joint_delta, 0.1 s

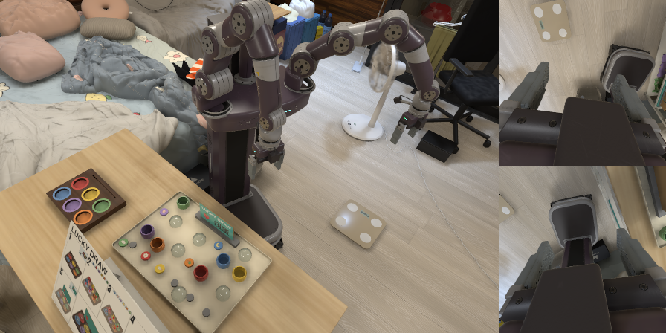R joints -14 12 26 124 0 18 14, 328 -122 216, 0 0 -100, 0 -100 0, 94. L joints 43 47 5 89 0 39 -43, 398 504 192, 0 0 -100, 0 -100 0, 94. Torso joints 804. Base. Camera 933 -576 1023, -58 37 -73, 48 87 7

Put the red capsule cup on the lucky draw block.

R521509502493499497485500 L499500500500499500501500 B500500500
